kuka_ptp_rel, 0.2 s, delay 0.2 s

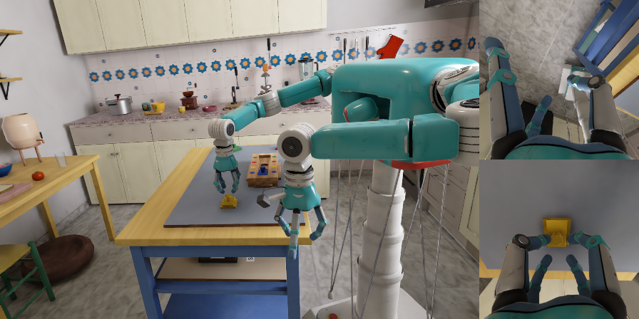R joints 77 18 -68 49 78 -86 -72, 573 -95 80, -1 -1 -100, -45 89 0, 38, tips 0 -26 123, 26 0 123, 0 26 123, -25 0 123. L joints 69 63 -68 94 -93 85 9, 490 317 130, 0 1 -100, 81 -58 -1, 38, tips 0 25 123, 92 0 112, 0 -26 123, -96 0 109. Torso joints 518. Base. Camera 728 839 518, -20 -92 -34, -97 24 -9

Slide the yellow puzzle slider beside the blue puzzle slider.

R: PTP_REL {A1 -0.36, A2 -0.68, A3 -0.11, A4 -1.56, A5 -0.29, A6 0.69, A7 -0.94}
R: GRIP(37.6)
L: PTP_REL {A1 -0.01, A2 -0.02, A3 0.00, A4 -0.05, A5 0.00, A6 0.00, A7 -0.04}
L: GRIP(37.5)
